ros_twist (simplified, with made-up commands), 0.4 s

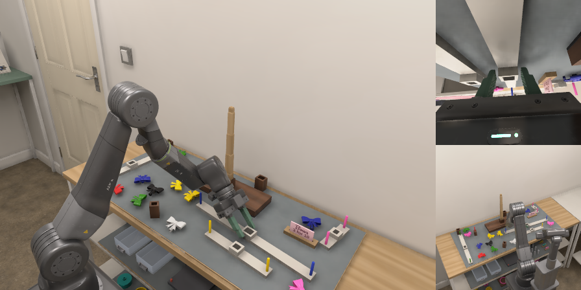R 516 -287 36, -5 -69 -72, 100 -8 0, 46. Base. Camera -161 -703 773, 69 55 -48, 63 -78 2

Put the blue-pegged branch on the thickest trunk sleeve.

twist: {linear: {x: -0.001, y: -0.016, z: -0.014}, angular: {x: 0.00, y: 0.01, z: 0.00}}
gripper: {position: 0.026}
cmd_vel: {linear: {x: 0.000, y: 0.000}, angular: {z: 0.000}}
